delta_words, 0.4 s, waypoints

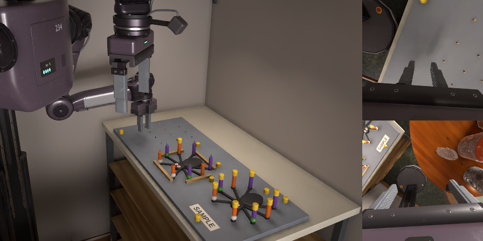R -83 247 670, 0 100 0, -24 0 -97, 110. L -130 659 1402, 0 100 0, 62 0 78, 34. Base. Camera 745, 2 40 91, 100 -4 0

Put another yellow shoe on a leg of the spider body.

R right 0 L left 100 down 23 away 66 tipaway 0 B500500500
